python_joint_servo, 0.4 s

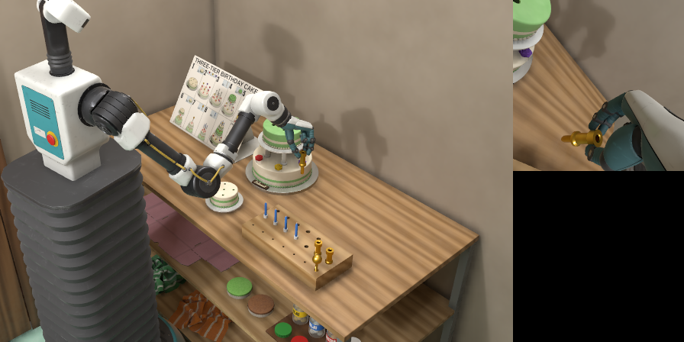R joints 27 27 97 0 -91 3, 512 -471 272, -10 -36 -93, 97 -26 0, 18, tips 15 29 125, 24 62 126, 7 63 126, -10 41 60, -22 41 54. Torso joints 446. Base. Camera -1005 -1460 1443, 65 50 -57, 61 -79 0
arm.servo_j([0.472, 0.473, 1.700, 0.007, -1.586, 0.048])
arm.gripper.move(0.018)
arm.move_thumb(0.015, 0.029, 0.125)
arm.move_index(0.024, 0.062, 0.126)
arm.move_middle(0.007, 0.063, 0.126)
arm.move_ring(-0.010, 0.041, 0.060)
arm.move_little(-0.022, 0.041, 0.054)
torso.move(0.446)
base.move(0.000, 0.000, 0.000)

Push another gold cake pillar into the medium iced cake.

arm.servo_j([0.696, 0.255, 1.505, -0.070, -1.524, -0.217])
arm.gripper.move(0.003)
arm.move_thumb(0.015, 0.034, 0.123)
arm.move_index(0.024, 0.060, 0.125)
arm.move_middle(0.007, 0.060, 0.125)
arm.move_ring(-0.010, 0.041, 0.061)
arm.move_little(-0.021, 0.041, 0.054)
